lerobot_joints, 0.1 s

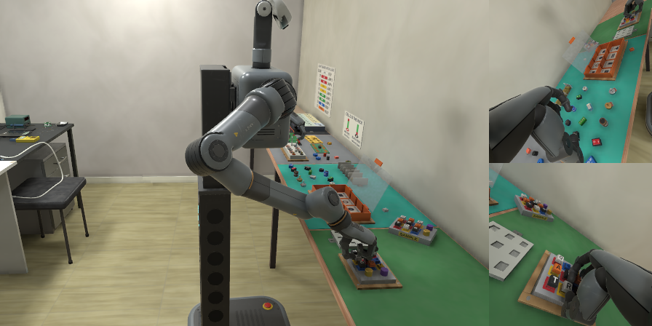R joints -60 48 -3 130 -11 -30 62, 286 -398 35, 9 -2 -100, 96 -25 9, 8, tips 17 27 108, 25 58 108, 6 45 65, -13 43 58. L joints -36 28 38 142 75 -87 -38, 300 398 171, 1 0 -100, -79 61 -1, 27, tips 17 -17 107, 27 -76 109, 6 -44 75, -13 -40 67. Torso joints 737. Base. Camera -183 -1232 644, 14 93 -34, 99 -14 2
{"right_j1.pos": -59.9, "right_j2.pos": 48.5, "right_j3.pos": -2.7, "right_j4.pos": 130.4, "right_j5.pos": -10.7, "right_j6.pos": -30.1, "right_j7.pos": 61.9, "right_grip.pos": 8, "right_thumb_x.pos": 16.8, "right_thumb_y.pos": 27.5, "right_thumb_z.pos": 108.0, "right_index_x.pos": 25.0, "right_index_y.pos": 58.3, "right_index_z.pos": 108.5, "right_middle_x.pos": 5.6, "right_middle_y.pos": 44.9, "right_middle_z.pos": 65.3, "right_ring_x.pos": -13.5, "right_ring_y.pos": 42.5, "right_ring_z.pos": 58.2, "left_j1.pos": -36.4, "left_j2.pos": 28.2, "left_j3.pos": 37.7, "left_j4.pos": 142.1, "left_j5.pos": 74.9, "left_j6.pos": -87.1, "left_j7.pos": -38.3, "left_grip.pos": 28, "left_thumb_x.pos": 17.4, "left_thumb_y.pos": -16.5, "left_thumb_z.pos": 107.5, "left_index_x.pos": 26.6, "left_index_y.pos": -75.8, "left_index_z.pos": 109.3, "left_middle_x.pos": 5.6, "left_middle_y.pos": -43.9, "left_middle_z.pos": 74.6, "left_ring_x.pos": -13.1, "left_ring_y.pos": -40.4, "left_ring_z.pos": 66.8, "t1.pos": 737.2, "forward.pos": 0.0, "left.pos": 0.0, "turn_left.pos": 0.0}

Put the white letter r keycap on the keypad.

{"right_j1.pos": -59.7, "right_j2.pos": 49.6, "right_j3.pos": -2.7, "right_j4.pos": 130.6, "right_j5.pos": -9.5, "right_j6.pos": -30.9, "right_j7.pos": 61.9, "right_grip.pos": 12, "right_thumb_x.pos": 16.8, "right_thumb_y.pos": 26.2, "right_thumb_z.pos": 108.0, "right_index_x.pos": 26.0, "right_index_y.pos": 63.8, "right_index_z.pos": 109.5, "right_middle_x.pos": 5.6, "right_middle_y.pos": 44.9, "right_middle_z.pos": 65.2, "right_ring_x.pos": -13.4, "right_ring_y.pos": 42.6, "right_ring_z.pos": 58.1, "left_j1.pos": -36.3, "left_j2.pos": 28.3, "left_j3.pos": 37.6, "left_j4.pos": 142.1, "left_j5.pos": 74.8, "left_j6.pos": -87.1, "left_j7.pos": -38.2, "left_grip.pos": 28, "left_thumb_x.pos": 17.4, "left_thumb_y.pos": -16.3, "left_thumb_z.pos": 107.5, "left_index_x.pos": 26.6, "left_index_y.pos": -75.9, "left_index_z.pos": 109.3, "left_middle_x.pos": 5.6, "left_middle_y.pos": -43.9, "left_middle_z.pos": 74.7, "left_ring_x.pos": -13.3, "left_ring_y.pos": -40.3, "left_ring_z.pos": 66.3, "t1.pos": 737.2, "forward.pos": 0.0, "left.pos": 0.0, "turn_left.pos": 0.0}
